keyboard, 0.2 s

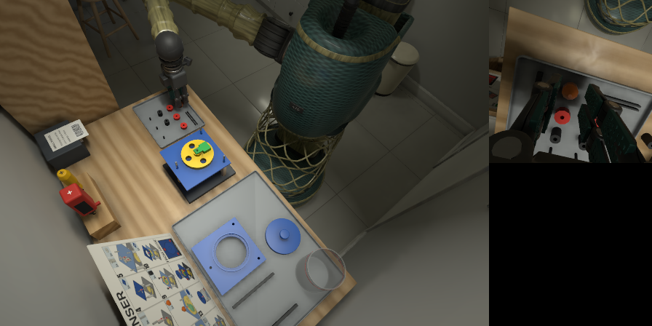R -176 828 708, 0 100 0, 61 0 -79, 34. Camera 879, 8 88 47, 100 -9 0

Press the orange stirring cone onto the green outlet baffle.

> a1 f17
